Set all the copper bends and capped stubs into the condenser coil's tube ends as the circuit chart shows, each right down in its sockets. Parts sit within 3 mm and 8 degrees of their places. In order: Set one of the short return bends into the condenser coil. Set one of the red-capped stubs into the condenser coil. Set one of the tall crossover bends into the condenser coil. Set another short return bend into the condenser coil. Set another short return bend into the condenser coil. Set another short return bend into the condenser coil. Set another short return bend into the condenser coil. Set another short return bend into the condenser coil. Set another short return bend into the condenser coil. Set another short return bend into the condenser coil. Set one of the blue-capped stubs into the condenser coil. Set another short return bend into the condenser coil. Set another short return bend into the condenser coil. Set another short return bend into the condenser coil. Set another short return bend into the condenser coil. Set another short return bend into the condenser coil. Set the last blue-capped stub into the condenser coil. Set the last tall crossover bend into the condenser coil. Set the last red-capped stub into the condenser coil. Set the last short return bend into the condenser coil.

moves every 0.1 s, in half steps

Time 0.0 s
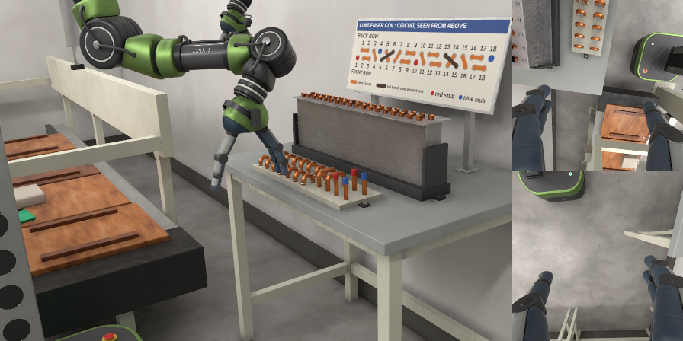C517 R491582501500600500585500552126t500425646i512574647m488574647e424517537 L481545691500600500415500448126t500575645i512426647m488426647e422453673

R497498500 L493496498
R497492500 L493492498e494502500
R497482500e503482500 L493482498e497490500
R497470500e503472500 L493470498e497480500
R497468500e503468500 L492468500e497476500
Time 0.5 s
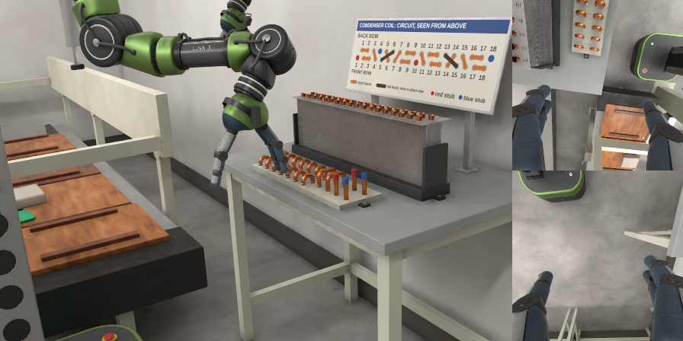C517 R491580501500600500585500552126t500425646i512574647m488574647e424515537 L481544691500600500415500448126t500575645i512426647m488426647e422451673

L492476500e494486500
hold
hold
R499496501
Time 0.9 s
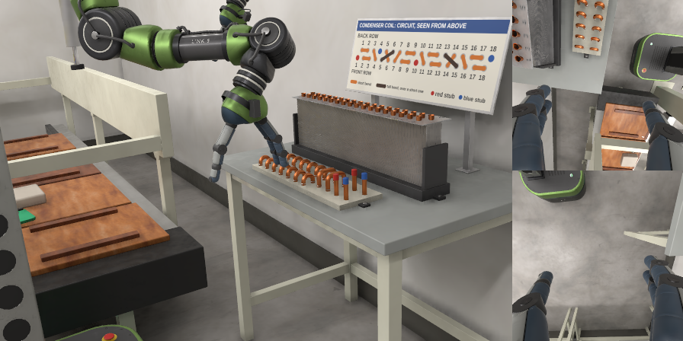C517 R491577501500600500585500552126t500425646i512574647m488574647e424512537 L481541691500600500415500448126t500575645i512426647m488426647e422449673

hold
hold
hold
R495500524503490497500t500505500i500495500m500495500 L490522507497510491500t500495500i500505500m500505500
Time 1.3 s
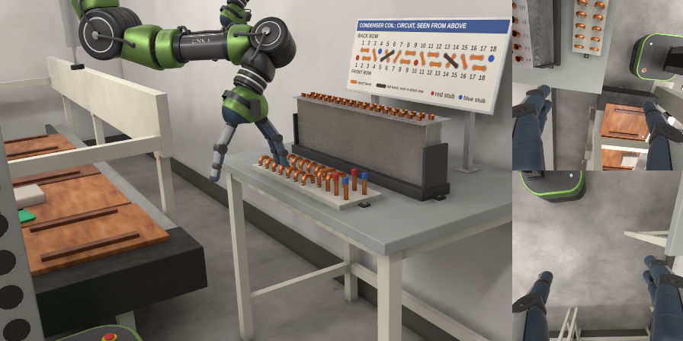C517 R491577501500600500585500552126t500425646i512574647m488574647e424512537 L481541691499600500415500448126t500575645i512426647m488426647e422450673

R494502549507480496500t500512500i500488500m500488500 L487546515496518484500t500488500i500512500m500512500
R492504576510468496500t500511500i500489500m500489500 L485546516496518484500t500488500i500512500m500512500
R490504586512462495500t500511499i500490499m500490499 L490530512t500489500i500511500m500511500
R491500566509470495500t500511499i500490499m500490499 Lt500489500i500511500m500511500
